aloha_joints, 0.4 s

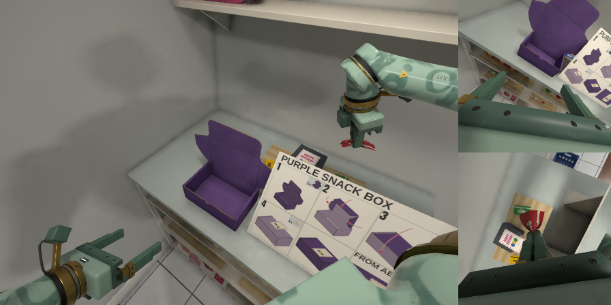R joints 101 86 -98 114 -153 135 -90, 325 -509 311, -14 -32 -94, -91 41 -1, 3. L joints -4 32 -21 136 -156 68 -18, 351 88 204, 49 -68 -55, -69 -68 24, 110. Torso joints 459. Base. Head -24 45. Camera 105 -34 660, 65 -29 -70, -41 -91 0
[-0.071, 0.551, -0.375, 2.367, -2.722, 1.195, -0.308, 1.00, 1.766, 1.506, -1.708, 1.995, -2.662, 2.350, -1.570, 0.03, 0.459, 0.000, 0.000, 0.000, -0.424, 0.778]

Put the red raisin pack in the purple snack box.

[-0.071, 0.551, -0.374, 2.368, -2.723, 1.196, -0.308, 1.00, 1.934, 1.271, -1.791, 2.031, -2.610, 2.437, -1.593, 0.05, 0.459, 0.000, 0.000, 0.000, -0.424, 0.778]
